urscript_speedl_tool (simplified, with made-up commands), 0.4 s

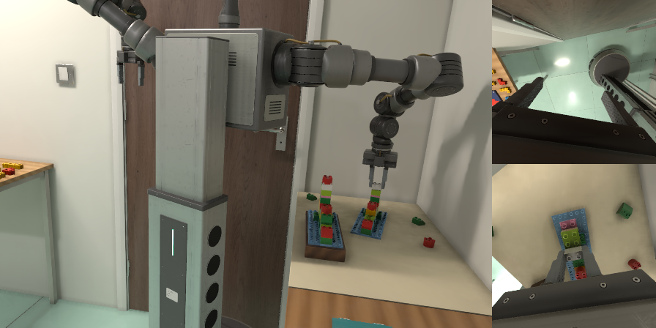R 494 366 1275, 4 100 3, 91 -3 -42, 30. L -464 71 1541, 0 100 0, 84 0 -55, 110. Base. Camera 496, 1 24 97, 100 -6 0

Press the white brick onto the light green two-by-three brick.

right: speedl(in_tool([0.000, 0.001, 0.020, 0.02, -0.05, 0.00]), a=5)
right: rq_move(254)
left: speedl(in_tool([0.000, 0.000, 0.000, 0.00, 0.00, 0.00]), a=5)
left: rq_move(0)
set_base([0.000, 0.000, 0.000])
